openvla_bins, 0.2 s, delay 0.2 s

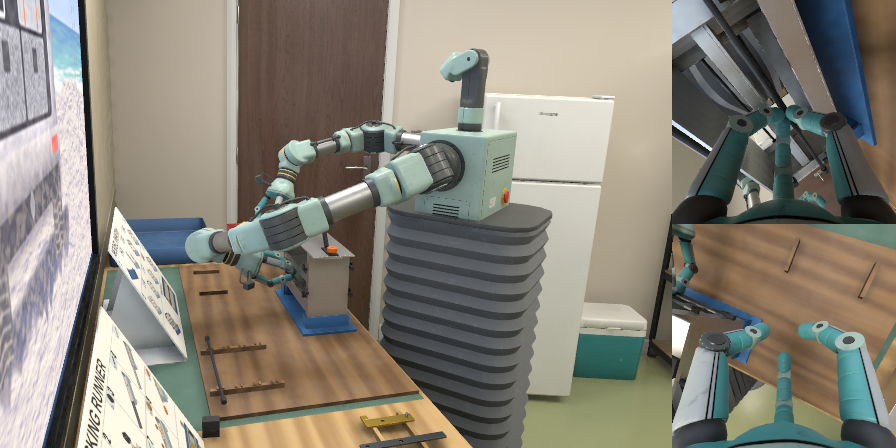R -202 7 1760, -30 93 -21, -21 15 96, 38, tips 0 -27 146, 23 14 146, -24 14 146. L -122 128 1537, 87 32 38, -38 92 11, 2, tips 0 11 147, 6 -5 146, -6 -5 146. Base. Camera 611, 4 -97 -23

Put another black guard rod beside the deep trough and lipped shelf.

128 128 128 128 128 128 69 128 128 128 128 128 128 128 128 128 128 131 129 128 128 128 0 128 128 128 128 128 128 128 128 128 128 128 128
